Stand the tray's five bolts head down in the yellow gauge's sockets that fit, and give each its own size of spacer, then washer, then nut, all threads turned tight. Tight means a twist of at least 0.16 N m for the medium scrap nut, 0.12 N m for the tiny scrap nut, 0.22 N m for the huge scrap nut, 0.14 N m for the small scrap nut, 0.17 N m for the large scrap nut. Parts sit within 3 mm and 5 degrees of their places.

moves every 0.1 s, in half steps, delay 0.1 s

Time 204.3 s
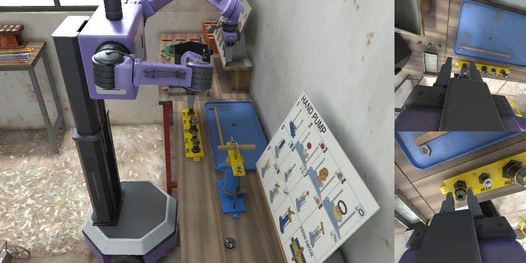C538 R498718580500600500504500400031e505637501 L538668598500600500509500400036e485606663

R498502499500350500500e495534490
R500500500500350500500e495528493
R500500500500348500500e495526490
R500500500500348500500e494528495
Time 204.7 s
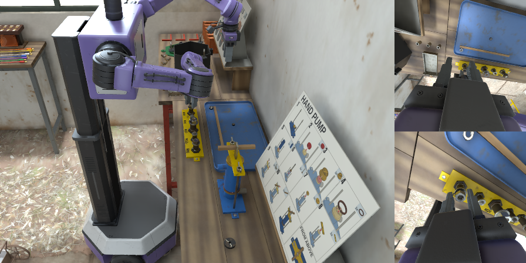C538 R498718580500600500579500438031e504642499 L538668598500600500509500400036e485606663

R500500500500348500500
R500500500501350498500e494526492
R500500500501350498500e492528494
R500500500500348500500
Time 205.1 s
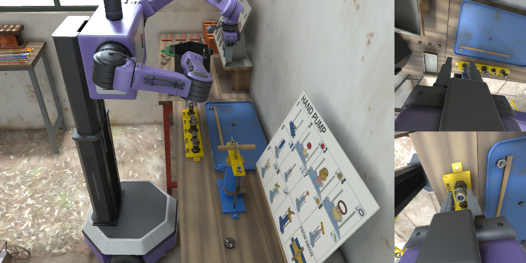C538 R498718580499600500600501510031e504646498 L538668598500600500509500400036e485606663

R500500500500348500500e493522496
R500500500500348500500e493522496
R500500500501348498500e492526494
R498500499501348498500e492522494
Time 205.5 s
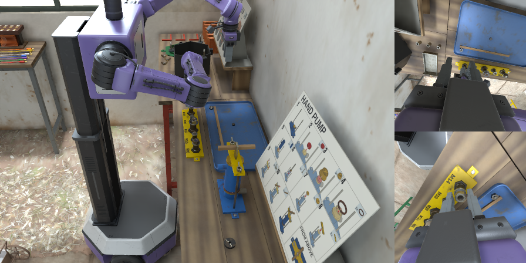C538 R498718580499600500547501588031e502650497 L538668598500600500509500400036e485606663

R500500500501348498500e493520496
R498500499500350500500e493520496
R501500498500350500500e491522498
R500500500500350500500
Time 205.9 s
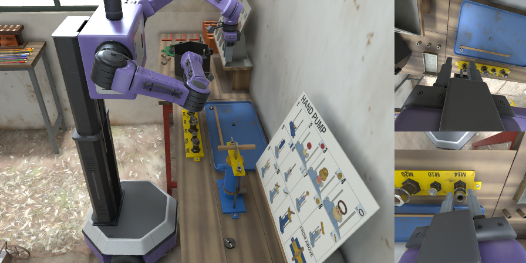C538 R498718580500600500463500593031e501654497 L538668598500600500509500400036e485606663

R500500500500348500500e491518498
R500500500500348500500e491518498
R500500500500356500500
R500500500500398500500e494512498
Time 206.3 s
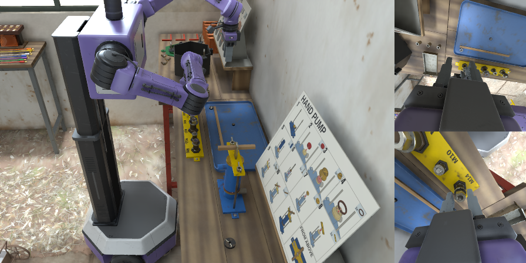C538 R498718580500600500405500531031e500657496 L538668598500600500509500400036e485606663

R500500500500444500469
hold
hold
R500500500
